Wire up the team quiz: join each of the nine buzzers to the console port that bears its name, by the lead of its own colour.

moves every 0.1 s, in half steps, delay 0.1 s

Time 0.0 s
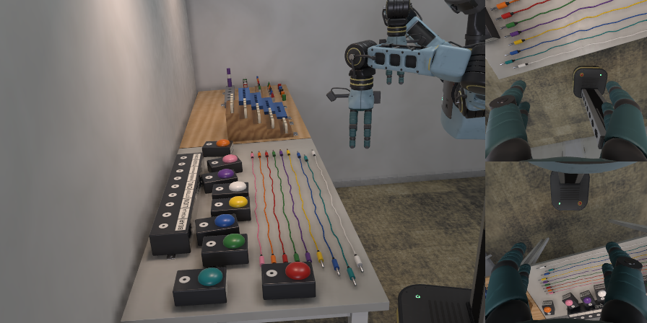C523 R624591621500600500474500403112t519434631i519566631m481566631r481434631e649549692 L576611538500600500526500597112t519566631i519434631m481434631r481566631e631560485

R504500502 L504498502
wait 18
R502494500 L502494500
R502484500e500486500 L502484500e498484502
R502468502e500468500 L502468500e498468500
R504454502e500454500 L504452502e498452502
R504440502e500450500 L504440502e500446502
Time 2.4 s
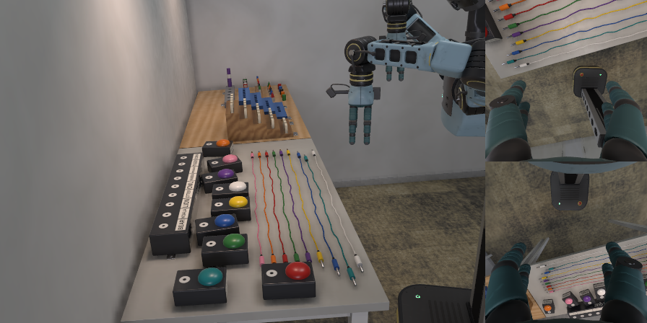C523 R623587621500600500474500403112t519434631i519566631m481566631r481434631e649547692 L576607538500600500526500597112t519566631i519434631m481434631r481566631e631558485

R504440502e500450498 L504438502e500444504
R504444500e500452498 L502444502e500448502
R504454500e498454500 L502454502e498452502
R502454502e498454500 L502454500e498452500
R502450502e500452500 L504450500e500450500
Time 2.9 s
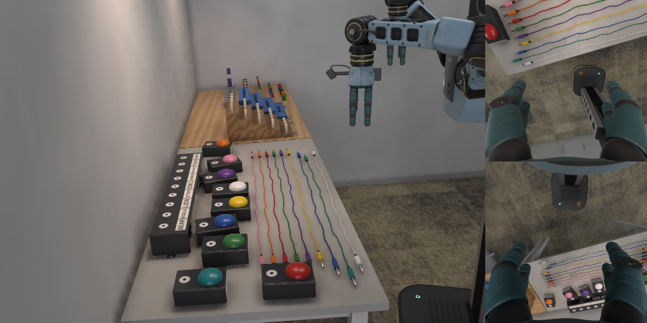C523 R624574621500600500474500403112t519434631i519566631m481566631r481434631e649535691 L576595538500600500526500597112t519566631i519434631m481434631r481566631e631546485

R502452502e500452500 L504450502e500450500
R504452502e500452500 L504450502e498450502
R504454502e498452500 L504452502e498452502
R504456502e498454502 L504456502e498452500
R504468500e498458502 L504468502e498458498
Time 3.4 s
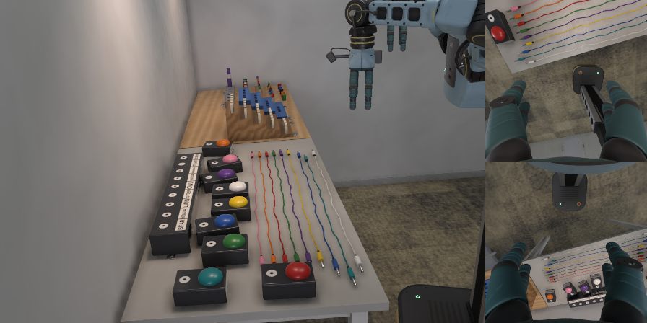C523 R623563621500600500474500403112t519434631i519566631m481566631r481434631e649524692 L576584538500600500526500597112t519566631i519434631m481434631r481566631e631535485

R504482500 L502482500
hold
hold
hold
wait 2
R504502504502492496500t500512500i500488500m500488500r500512500 L505512490t500488500i500512500m500512500r500488500
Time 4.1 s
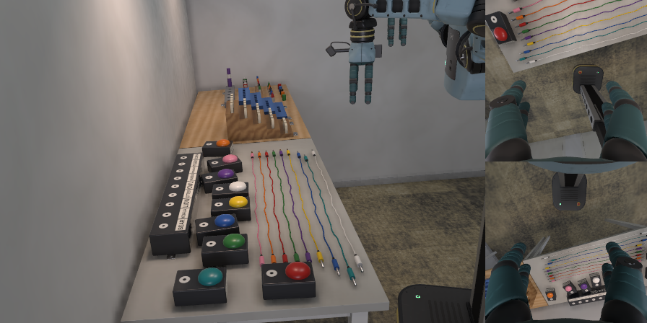C523 R624560621500600500474500403112t519434631i519566631m481566631r481434631e649519692 L576581538500600500526500597112t519566631i519434631m481434631r481566631e631530485

R501506508505484490500 L503526480
R501516514509476485500t500511500i500489500m500489500r500511500 L503524482t500489500i500511500m500511500r500489500
R501526520511472481500t500510499i500490499m500490499r500510499 L503512490t500489499i500511499m500511499r500490499
R502534526514468477500t500511500i500490500m500490500r500510500 Lt500489500i500511500m500511500r500489500
R502540532514466477500t500511500i500489500m500489500r500511500 Lt500489500i500511500m500511500r500489500
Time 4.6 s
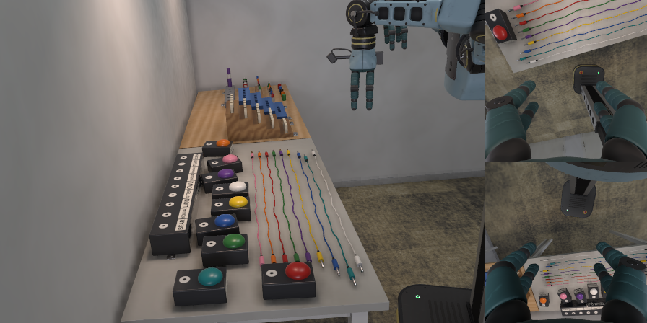C523 R623564624510599507490508401083t519451631i519550631m481550631r481450631e646521691 L576585535500600500526500597083t519549631i519450631m481450631r481551631e631534483

R502546534514466477500t500512500i500489500m500489500r500511500 Lt500488500i500512500m500512500r500488500
R501550536514466477500t500511500i500489500m500489500r500511500e476526496 Lt500488500i500511500m500511500r500489500
R504554534514466477500t500512500i500489500m500489500r500511500e482516495 Lt500488500i500511500m500511500r500489500
R502554534514466479500t500512500i500488500m500488500r500512500e489506491 L502498500t500488500i500512500m500512500r500488500
R501556536514466479500t500512500i500488500m500488500r500512500e493498487 Lt500488500i500512500m500512500r500488500
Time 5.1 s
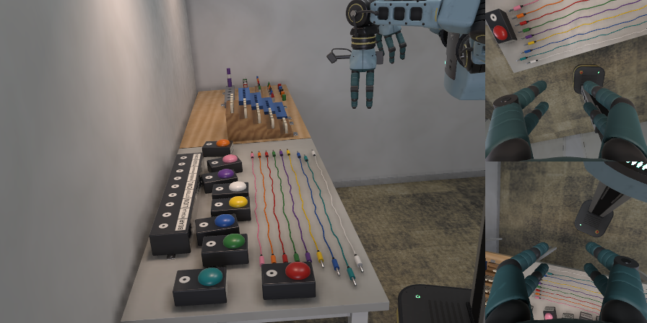C523 R624575632525594522519517403049t519469631i519535632m481535632r481465632e640527690 L576585535500600500526500597049t519531631i519466631m481466631r481534631e632534482

R501558538514466479500t500506500i500488500m500488500r500512500e497488482 Lt500495500i500512500m500512500r500488500
R501560538514466477500t500506500i500494500m500494500r500506500e493490479 Lt500495500i500506500m500506500r500494500
R501562538514466477500i500494500m500494500r500506500e488494477 Lt500496500i500506500m500506500r500494500
R501564540514466479500t500505499i500493498m500493498r500507498e484502475 Lt500495499i500506498m500506498r500494498
R501566540514464479500t500511496i500482494m500482494r500518494e482502473 Lt500488496i500518494m500518494r500482494
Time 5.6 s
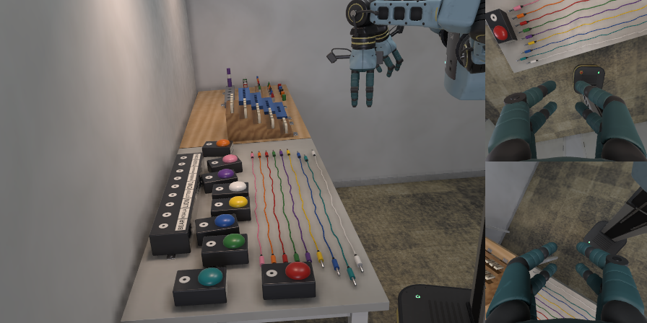C523 R623589640534586539548521415025t519480631i519522632m481522632r481478632e638526687 L576585535500600500526500597025t519520631i519479631m481479631r481522631e631534483

R499568540514464479500t500500499i500498500m500498500r500502500e480506471 Lt500501500i500501500m500501500r500499500
R499570540514466479500t500497501i500503501m500503501r500497501e474516472 Lt500503501
R501572540514466479500e470530476
R501574540514466479500e467540480 Lr500503501
R501576540514466479500e467546480
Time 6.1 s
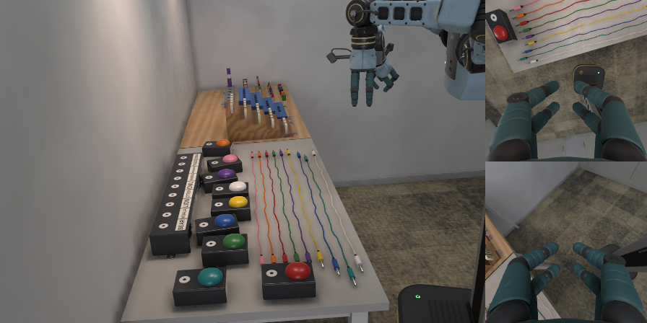C523 R623605650535574558573518434020t519481631i519518631m481518631r481482631e633529681 L576585535500600500526500597021t519518631i519482631m481482631r481518631e631534483

R499580540514466479500e467548478
R501582540512466477500e468552476
R501586540512464477500
R501590542512464479500
R501596542513466481500
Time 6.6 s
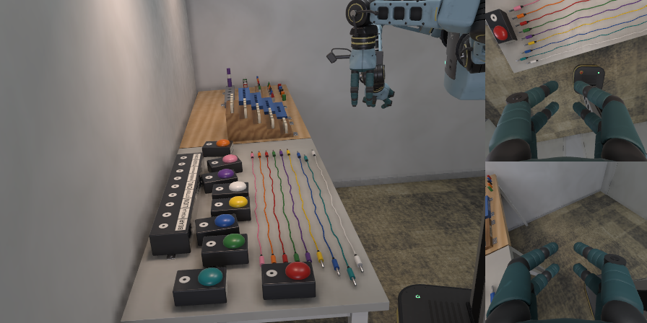C523 R622624659530561574590508457021t519481631i519519631m481519631r481481631e625540676 L576585535500600500526500597021t519519631i519481631m481481631r481519631e631534482

R503594540511472485500
R503588536507480488500
R502568526502488494500
R503544516
R503522508
